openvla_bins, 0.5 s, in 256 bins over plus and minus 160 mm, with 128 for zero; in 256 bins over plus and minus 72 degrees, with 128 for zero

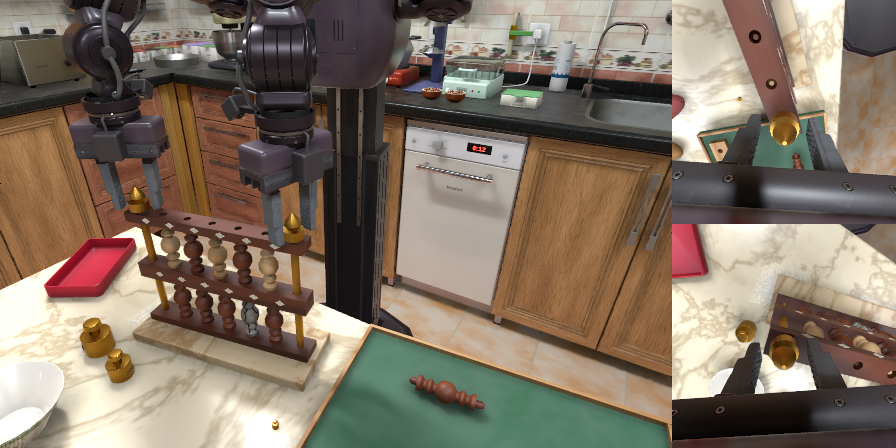R -296 -36 627, 1 87 49, 100 -2 2, 46. L -57 4 549, 1 87 48, 67 -36 64, 46. Base. Camera 512, -1 -87 -48

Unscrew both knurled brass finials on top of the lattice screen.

128 128 128 129 219 179 106 128 128 128 129 220 179 106 128 128 128
